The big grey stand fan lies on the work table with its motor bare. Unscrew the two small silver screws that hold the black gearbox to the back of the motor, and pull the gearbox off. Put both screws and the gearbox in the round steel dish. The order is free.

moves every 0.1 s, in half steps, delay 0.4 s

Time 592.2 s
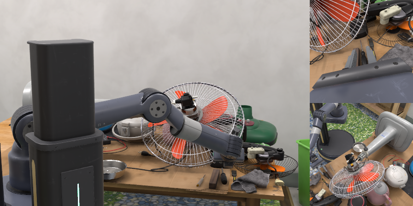C512 R567645660506553584600500493030e495572584

R498456500e502460500
R498458500e500460500
R498462500e500464500
R498466500e502470500
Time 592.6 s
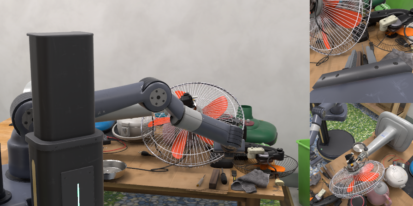C512 R567636660506553584600500493030e495563584

R498480500e502482500
hold
hold
hold
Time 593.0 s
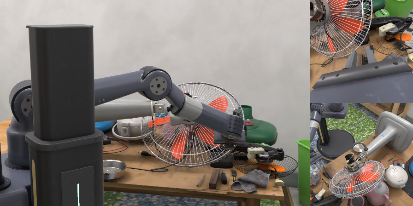C512 R567628660506553584600500493030e495555584

hold
hold
R488494498496488492500
R474492497489476482500
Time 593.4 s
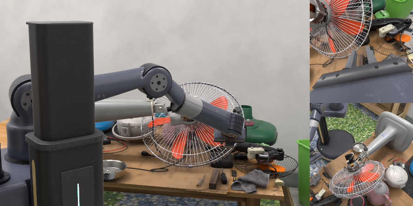C512 R567627660506553584600500493030e496555584

R456486503483462473500
R440478512479448467500
R431470520477442463500
R425466526477442463500
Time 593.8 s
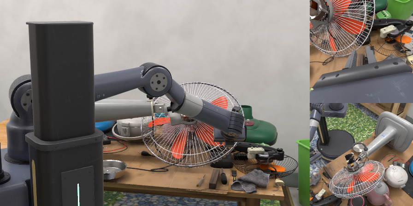C512 R565627660503556583600494501030e495553584

R425464530479442465500
R421460533479440463497
R421458533481442463500
R421456535483442463495
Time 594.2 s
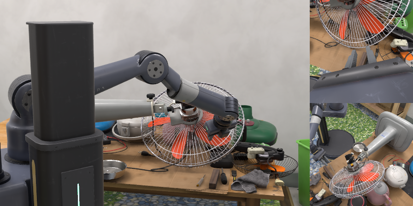C512 R551621664488570571586472542030e491542589

R423456535483440463500
R425456534483440463500
R431458532485442463500
R433458530485440463496
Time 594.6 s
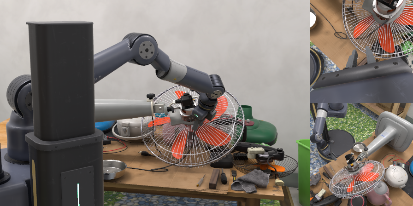C512 R534613671482583553549461578025e481529597

R437460528485440463500
R443462526487442464500
R449464526487442464500
R455464525487442464495
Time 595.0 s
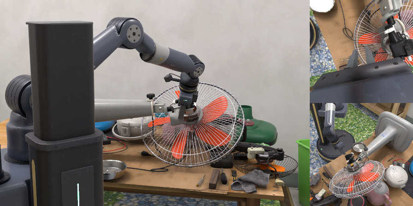C512 R519604678487593535498465594021e469518604

R461468523487440464500
R467468523487440464500
R475472523485442463500
R481472525485442463497
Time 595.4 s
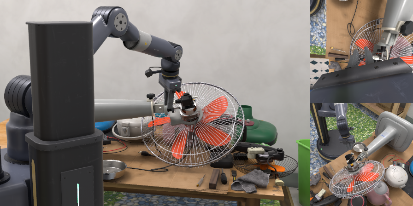C512 R508596684501597523450481584016e458510609

R489476526483442463500
R495478524481442463500
R501482526481442463500
R505484526479442463500
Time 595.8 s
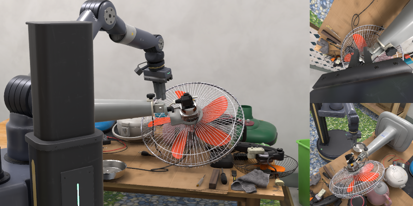C512 R502590690520597517416508553013e449506612

R513488526475444463500
R517490527475446463500
R525496527471446463500
R529500525469448463500
